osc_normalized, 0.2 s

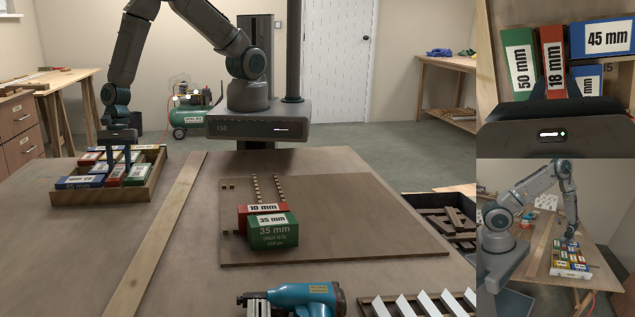R 413 -328 62, 29 7 -96, 26 -97 0, 38. Base. Camera 1427 268 485, -92 -21 -34, -21 98 -3

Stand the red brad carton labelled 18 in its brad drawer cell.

[0.001, -0.002, -0.005, 0.000, 0.000, 0.000, 0.48, 0.000, 0.000, 0.000]
